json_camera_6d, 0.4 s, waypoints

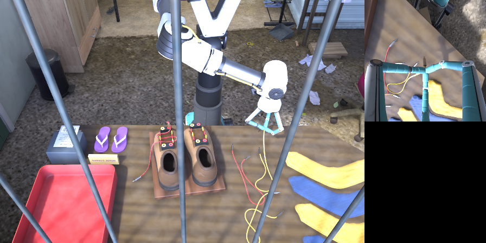R 327 46 1289, 5 70 71, 99 -14 6, 0, tips 0 -4 166, 5 3 167, -4 3 168. Base. Camera 1835, -2 -69 -72
{"arm": {"position": [0.327, 0.046, 1.289], "rotation": [-0.140, -0.701, 0.699, 0.989, -0.135, 0.063], "gripper": 0.000, "thumb": [0.000, -0.004, 0.166], "index": [0.005, 0.003, 0.167], "middle": [-0.004, 0.003, 0.168]}, "base": [0.000, 0.000, 0.000]}

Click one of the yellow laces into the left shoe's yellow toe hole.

{"arm": {"position": [0.327, -0.012, 1.193], "rotation": [-0.306, -0.565, 0.766, 0.922, -0.378, 0.089], "gripper": 0.026, "thumb": [0.000, 0.015, 0.153], "index": [-0.019, -0.011, 0.149], "middle": [0.019, -0.011, 0.149]}, "base": [0.000, 0.000, 0.000]}
